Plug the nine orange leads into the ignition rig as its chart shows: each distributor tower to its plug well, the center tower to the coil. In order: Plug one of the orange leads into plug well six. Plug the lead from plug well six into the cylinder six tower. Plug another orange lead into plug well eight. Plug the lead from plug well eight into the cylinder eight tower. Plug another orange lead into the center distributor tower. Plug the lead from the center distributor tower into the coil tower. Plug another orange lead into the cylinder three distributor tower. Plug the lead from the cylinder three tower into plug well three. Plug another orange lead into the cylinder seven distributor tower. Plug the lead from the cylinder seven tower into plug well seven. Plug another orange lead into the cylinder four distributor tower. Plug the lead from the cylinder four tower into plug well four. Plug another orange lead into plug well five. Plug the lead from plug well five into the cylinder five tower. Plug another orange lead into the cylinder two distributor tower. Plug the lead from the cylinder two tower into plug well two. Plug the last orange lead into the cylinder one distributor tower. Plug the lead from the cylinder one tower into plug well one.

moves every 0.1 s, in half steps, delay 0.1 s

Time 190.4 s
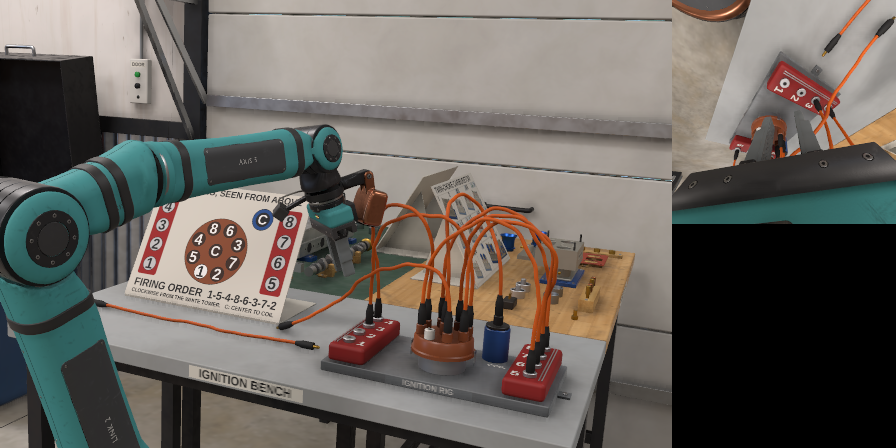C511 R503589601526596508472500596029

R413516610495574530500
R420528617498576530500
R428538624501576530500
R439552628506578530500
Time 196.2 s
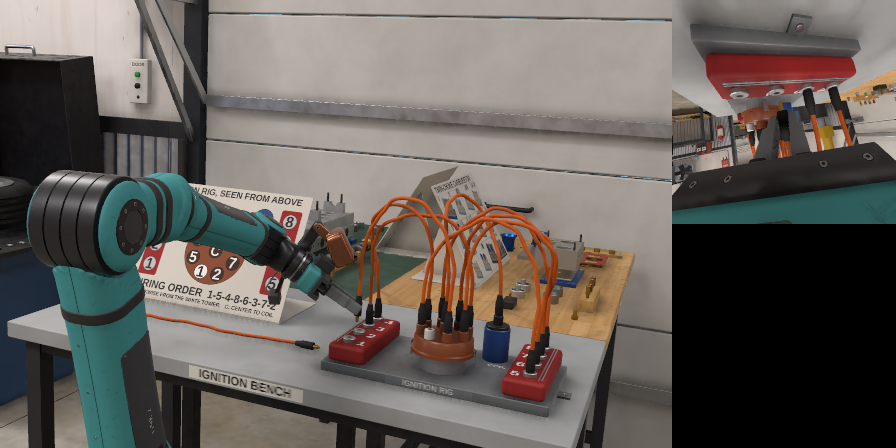C511 R515612613584554501498500600014

hold
hold
hold
R500504498
R500510498
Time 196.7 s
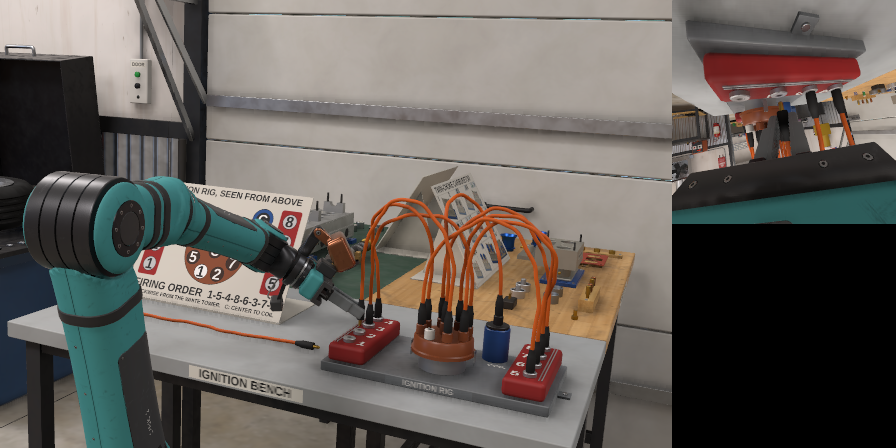C511 R516613612585553502497500600014

R500516498
R500522498
R500524498
R500526498
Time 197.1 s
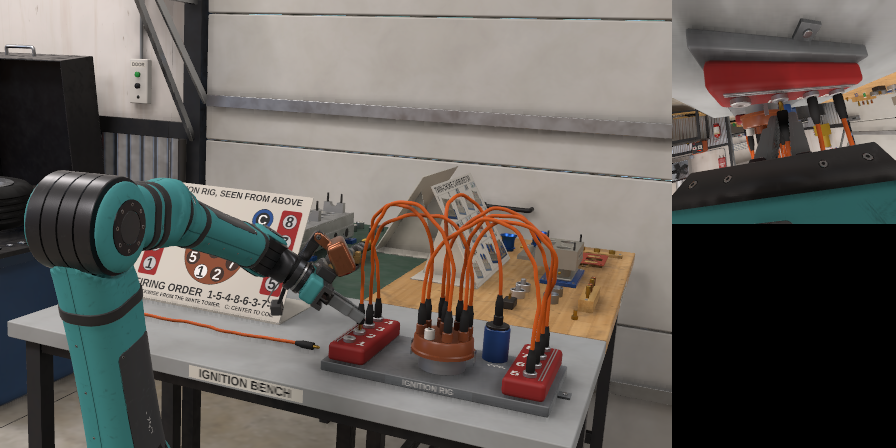C511 R516616612585553502497500600014

R500526498
R500524498
R500522498
hold
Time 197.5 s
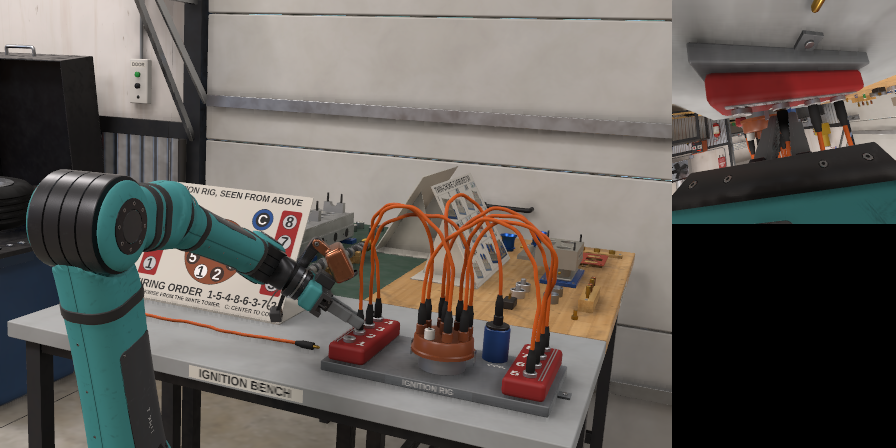C511 R516618612586552502497500600014

R502514498
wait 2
R502506498500500504507
R502500498500500504510
R502498498500500504509
